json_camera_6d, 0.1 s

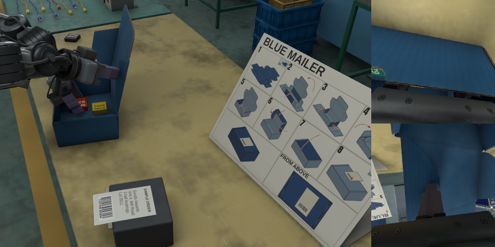R -181 -127 945, 57 1 82, -75 -40 53, 0. L -317 -61 1108, 33 70 63, -23 -59 78, 67. Base. Camera 1489, 0 -80 -60
{"right": {"position": [-0.181, -0.127, 0.945], "rotation": [-0.335, 0.916, 0.220, -0.748, -0.401, 0.529], "gripper": 0.000}, "left": {"position": [-0.317, -0.061, 1.108], "rotation": [-0.915, 0.403, 0.031, -0.232, -0.586, 0.776], "gripper": 0.067}, "base": [0.000, 0.000, 0.000]}

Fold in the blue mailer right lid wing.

{"right": {"position": [-0.179, -0.127, 0.947], "rotation": [-0.335, 0.916, 0.220, -0.747, -0.401, 0.530], "gripper": 0.000}, "left": {"position": [-0.318, -0.053, 1.114], "rotation": [-0.915, 0.402, 0.032, -0.230, -0.585, 0.778], "gripper": 0.066}, "base": [0.000, 0.000, 0.000]}
